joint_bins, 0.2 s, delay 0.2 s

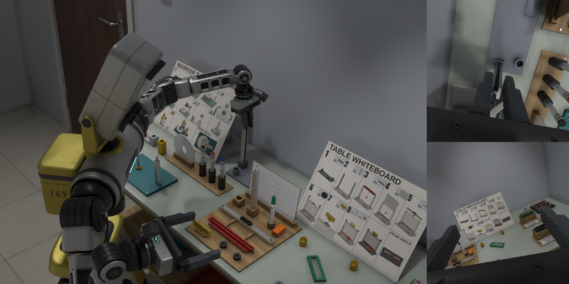R joints 12 39 52 139 -84 82 2, 345 -298 480, 81 58 -7, 57 -82 -10, 110. L joints 21 77 -7 69 -101 91 -60, 389 616 207, 16 -4 -99, -65 -75 -8, 15. Torso joints 443. Base. Camera 468 -1180 1310, -10 83 -55, 99 13 2

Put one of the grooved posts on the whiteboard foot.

128 128 128 128 128 128 128 255 128 128 128 128 128 128 128 0 128 128 128 128
